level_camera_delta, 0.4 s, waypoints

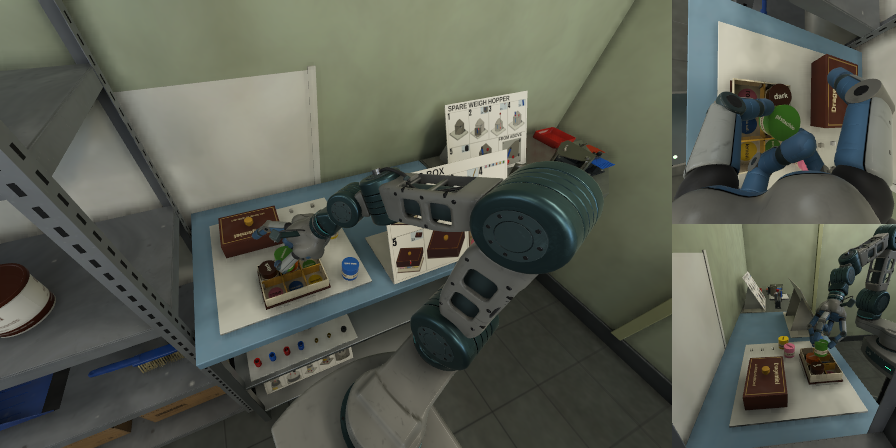R -126 539 425, -60 78 17, 28 1 96, 44, tips 0 -31 157, 83 0 158, 0 32 159, 24 0 98. Base. Camera 671, 0 71 70, 100 -1 0

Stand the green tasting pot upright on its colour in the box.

R550513546501513500485t500507497i499500500m500488496r500500501 B500500500
